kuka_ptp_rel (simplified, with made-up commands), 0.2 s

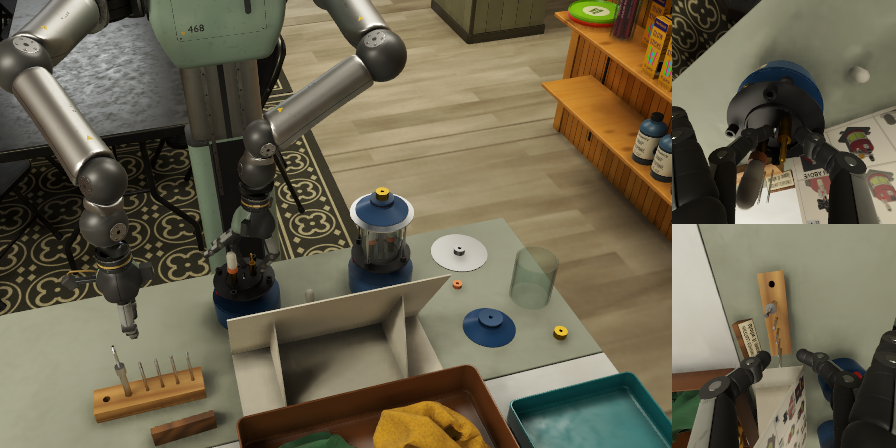R joints 93 28 -119 63 -67 14 -50, 644 -282 210, -1 -1 -100, -100 4 1, 29, tips 0 -24 145, 23 102 129, 0 22 147, -23 98 133. L joints 81 11 -113 95 -55 -16 46, 467 -33 132, 11 -16 -98, 58 81 -7, 24, tips 0 22 145, 23 -102 129, 0 -20 147, -23 -100 131. Torso joints 900. Base. Camera 1596 -135 1146, -75 20 -63, 27 96 -2

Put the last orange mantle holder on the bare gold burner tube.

R: GRIP(29.1)
L: PTP_REL {A1 0.45, A2 0.19, A3 0.29, A4 0.52, A5 -0.46, A6 0.27, A7 0.17}
L: GRIP(27.5)
L: SET_thumb({thumb_x 0.0, thumb_y 3.1, thumb_z 0.1})
L: SET_middle({middle_x 0.0, middle_y -2.9, middle_z 0.0})
